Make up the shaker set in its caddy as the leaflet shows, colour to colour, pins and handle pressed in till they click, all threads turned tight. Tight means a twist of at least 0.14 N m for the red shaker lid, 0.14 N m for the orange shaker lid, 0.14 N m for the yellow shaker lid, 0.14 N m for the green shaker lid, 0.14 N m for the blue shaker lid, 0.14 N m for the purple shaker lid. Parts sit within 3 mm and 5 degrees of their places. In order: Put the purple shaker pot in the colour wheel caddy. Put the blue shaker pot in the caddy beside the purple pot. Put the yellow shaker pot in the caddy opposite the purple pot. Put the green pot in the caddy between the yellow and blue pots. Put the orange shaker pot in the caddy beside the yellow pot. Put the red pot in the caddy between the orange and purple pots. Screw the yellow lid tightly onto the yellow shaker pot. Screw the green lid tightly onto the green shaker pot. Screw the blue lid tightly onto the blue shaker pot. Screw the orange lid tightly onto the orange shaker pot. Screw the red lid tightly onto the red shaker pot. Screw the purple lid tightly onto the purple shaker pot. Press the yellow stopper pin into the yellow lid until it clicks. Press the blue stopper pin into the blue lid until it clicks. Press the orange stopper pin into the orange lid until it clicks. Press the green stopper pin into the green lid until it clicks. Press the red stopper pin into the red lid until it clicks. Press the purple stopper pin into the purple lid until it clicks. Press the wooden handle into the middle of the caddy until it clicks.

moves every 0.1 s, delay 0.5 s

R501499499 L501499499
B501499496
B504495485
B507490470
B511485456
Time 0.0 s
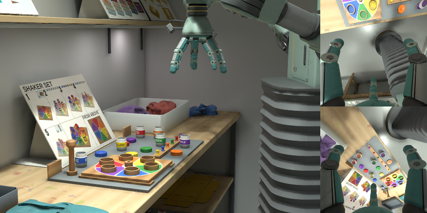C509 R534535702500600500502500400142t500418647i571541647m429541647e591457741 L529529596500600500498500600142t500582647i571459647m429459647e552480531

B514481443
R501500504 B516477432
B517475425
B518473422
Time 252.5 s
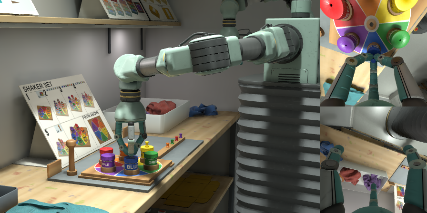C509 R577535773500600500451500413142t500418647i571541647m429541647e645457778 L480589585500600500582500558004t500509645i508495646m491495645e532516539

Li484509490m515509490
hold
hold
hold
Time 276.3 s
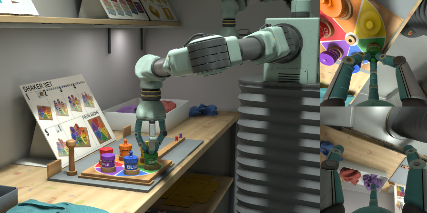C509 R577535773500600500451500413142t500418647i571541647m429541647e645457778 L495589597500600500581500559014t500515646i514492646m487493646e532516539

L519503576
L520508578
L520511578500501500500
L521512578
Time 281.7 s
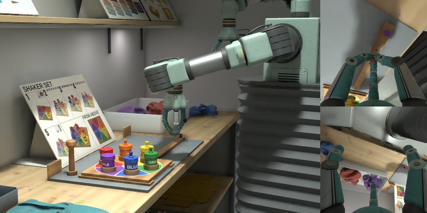C509 R577535774500600500451500413142t500418647i571541647m429541647e645457778 L516597689500600500582500558004t500510646i508495646m492495646e503538620

L458485438
L457485438
L457486438499500501500
L457486438
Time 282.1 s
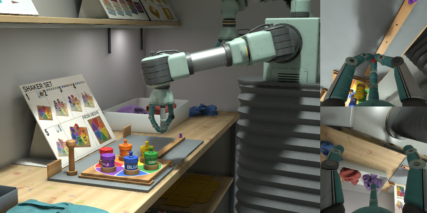C509 R577535773500600500451500413142t500418647i571541647m429541647e645457778 L501590669500600500582499558004t500510646i508495646m492495646e501531601

L457486438
L458488438
L459491441
L463495445
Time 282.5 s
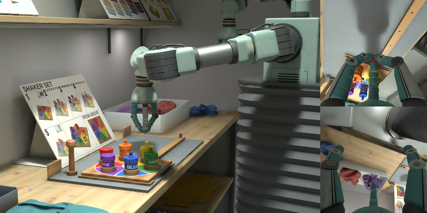C509 R577535773500600500450500413142t500418647i571541647m429541647e645457778 L486585648501600500582499558004t500510646i508495646m492495646e504525581

L468500453
L476506464
L485509476
L493509488
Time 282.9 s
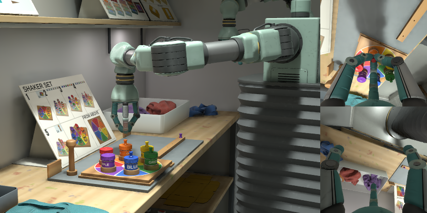C509 R577535773500600500451500413142t500418647i571541647m429541647e645457778 L471581627500600500582500558004t500510646i508495646m492495646e509519568

L498506495
hold
hold
hold
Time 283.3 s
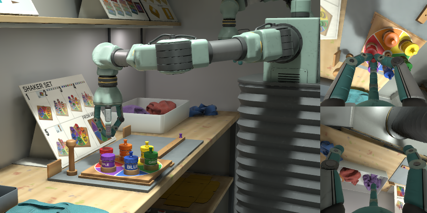C509 R577535773500600500451500413142t500418647i571541647m429541647e645457778 L460582611500600500582500558004t500510646i508495646m492495646e512518563

hold
hold
L502499501
hold
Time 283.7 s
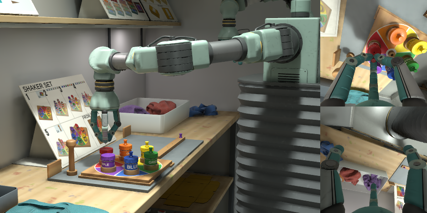C509 R577535773500600500451500413142t500418647i571541647m429541647e645457778 L459584609500600500582500558004t500510646i508495646m492495646e512519562

L502498501
hold
hold
Li485510490
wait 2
L501500500
L502502500
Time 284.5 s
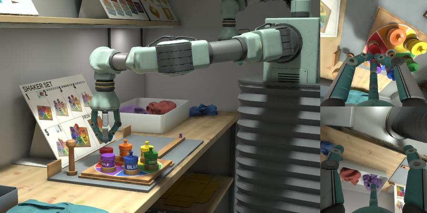C509 R577535773500600500451500413142t500418647i571541647m429541647e645457778 L459584609500600500582501558004t500510646i508495646m492495646e512519562

L502504500
L502505500
L502505500
L501505500
